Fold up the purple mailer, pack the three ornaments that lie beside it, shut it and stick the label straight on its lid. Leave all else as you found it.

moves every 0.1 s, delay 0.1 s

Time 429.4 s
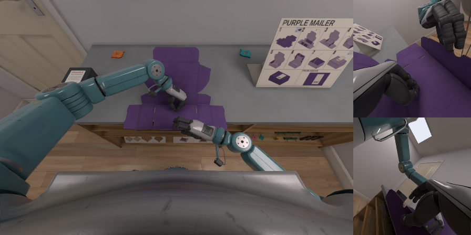C563 R502613294429563531442423525045t515516625i521576625m504576625e598598223 L499626325491597476401489496000t514462621i522454624m505455621e422569297 E500563

R499491500492490486500t500486500i500515501m500515501 L493487498503497495500m500497503
R499491499491491486500t500482500i500517500m500517500 L490482498504497494500
R498492499491492485500t501485500i500514500m500517500 L484485499503498494500t501494498i499504498m500502499
R498492500490494485500t500485498i500514498m500516499 L480490500503498494500t501506501i500498501m500499501
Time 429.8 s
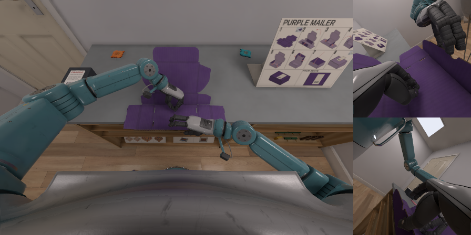C564 R502610293439578515426437524073t515503625i521591626m504591626e605594238 L496621324497598479400496493000t514461621i522452625m504450625e415568295 E500563

R498493501489498485500i500509498 L478495500503498495500i500498501
R497493502490503485500 L477497500502497495500
R496494503490507485500m500501500 L476498500502497495500t500504501
R496496505491510486500 L476498500502498495500t500502501e476497485
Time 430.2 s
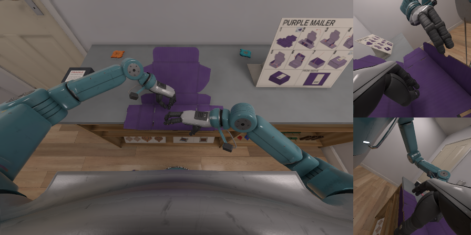C564 R501608293457590501413459529096t515489623i521605624m504606625e600595249 L487618324506598483401504489001t515466622i522450625m504450626e404568289 E500563

R497497505492512487500 L477499500502498495500t500503501i500501500m500501499
R497497505492512488500 L477498500503498495500t501491497i499508497m500505497
R497497505492513489500 L477498499503498495500t503479492i498515493m500508495
R496498505493514489500 L476499500502498495500t503474489i497516491m501509495
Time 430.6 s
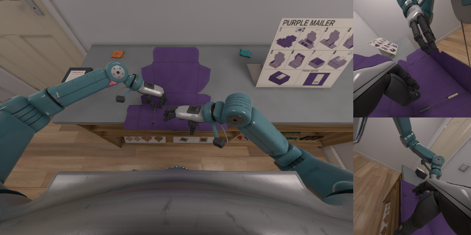C564 R501606295475597495414480547096t515488623i521606624m504606625e591597258 L478617325513598488402512486000t515467622i522453624m504451624e394568283 E500563

R497498505494514489500 L476499500502498495500t503482493i499513493m501505498
R497498506494514489500 L477499500502498495500t503491497i501508496m500501500
R497498506494515490500 L477499500502498495500t501499500i501503499m498499501
R497499506494515490500 L477498500503498495500t500507502i502497501m499496502
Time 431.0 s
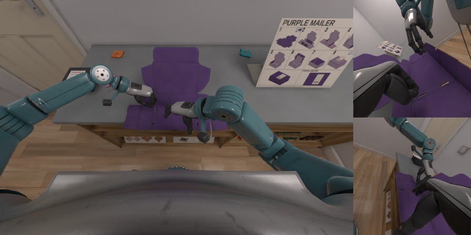C564 R500606297487599489422497562096t515488623i521606624m504606625e580598265 L469617325520598491403519484000t514461620i520454624m506455623e387568275 E500563

R497499505495515489500 L477498500503498495500
R497500505495514489500e478492521 L477499500502498495500m500497501
R497501506494514490500e483488523 L477499500502498495500t501492497i499506497m500502498
R497503507494514490500e486486523 L477499500503498495500t503479492i498513493m500507496
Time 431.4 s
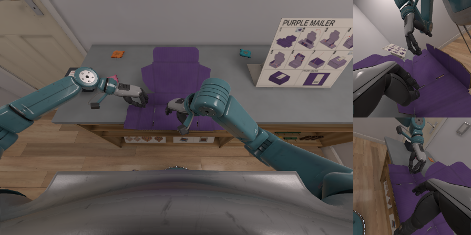C564 R499605299499598483438513578096t515488623i521606624m504606625e570596273 L460616325528596496405526482000t514467622i522452625m504451625e381567268 E500563

R497506506494515490500e486486520 L476499501503497495500t504475490i498516492m501508496
R497511505495514490500e489488515 L477499502503497495500t503482493i500512494m501505498
R498521504496509493500e500491510 L480500506503497494500t503491497i503508497m500501500
R500528503498503497500e512493507 L484502510503498494500t502499499i503503499m499499500
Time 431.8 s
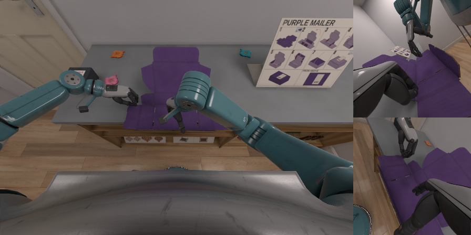C564 R498608301510595472462530588096t515488623i521606624m504606625e565591281 L449615325536593502409535480000t513461621i518453624m505454623e377566262 E500563

R504528502499494499500e521493505 L490504515503498494500t501507501i503497501m499497501
R506522502500487500500e521494502 L495505518503497494500t500508501
R506516501500485500500e517496499 L498506519503497494500i500497501
R505512500500487501500e513499498 L501506520503498495500t501492498i499505498m500502499
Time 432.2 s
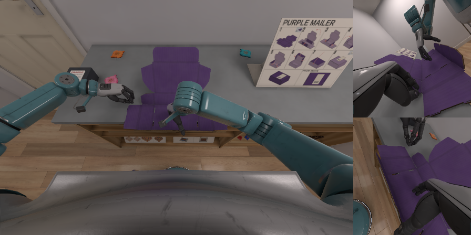C564 R499618302515595471458533585096t515488623i521606624m504606625e571588283 L444616331544590507413544478000t514466621i522451624m504452624e378568261 E500563

R503509499500493501500 L503506521503498495500t503479493i498514494m501506497
R502509498500497500500 L504507521502497495500t504474490i498517491m501508495
R502510498499496499500 L504507521502497495500t503483493i499513493m500505497
R504511498498492499500m501502501 L504506522503498495500t502492497i501508496m500502499
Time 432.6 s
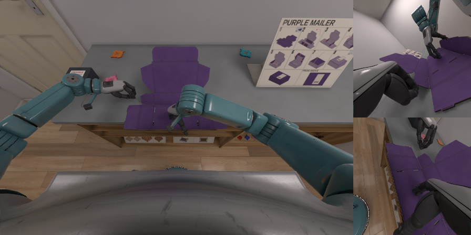C563 R501621302517595474448531579096t515487622i521606624m503605625e574588283 L446618340551585512418552477000t514460620i520453624m505454623e384574266 E500563

R507510499498487499500 L504507522503498495500t501500500i501502499m500499501e516507515
R509510500497484498500 L504506520503497496500t500508502i501497501m500497502e515505514
R507510499496489498500t498503500m502504501 L503504513t500509502i499496502m500497502
R504510498496495498500
